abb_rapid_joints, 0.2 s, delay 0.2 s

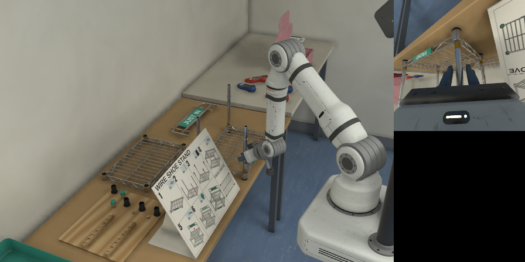R joints 22 52 129 0 -51 0, 563 -205 107, 71 -29 -64, 38 93 0, 31. Torso joints 592. Base. Camera -208 1218 1196, 50 -70 -51, -83 -56 -3
MoveAbsJ [22.1,51.7,129.0,0.0,-51.2,0.0], vmax, fine, tool0;
g_MoveTo 31.4;
Set_torso [591.8];
Set_base [0.0,0.0,0.0];

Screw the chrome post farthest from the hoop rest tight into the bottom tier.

MoveAbsJ [22.1,49.7,129.6,0.0,-48.8,0.1], vmax, fine, tool0;
